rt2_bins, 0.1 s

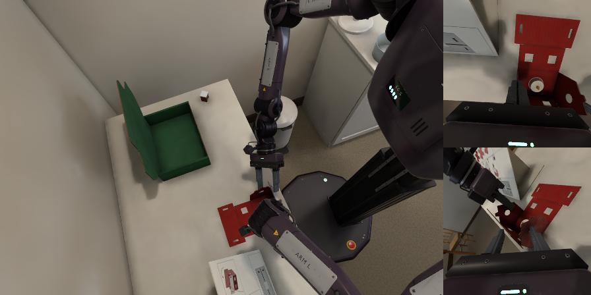R 359 -40 98, 14 84 -53, 69 -46 -55, 55. L 393 87 73, 0 0 -100, 11 -99 0, 2. Base. Camera 494 212 994, -1 -44 -90, -98 19 -9

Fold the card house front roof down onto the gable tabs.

0 130 129 127 129 129 131 129 128 128 128 128 128 128 255 128 128 128
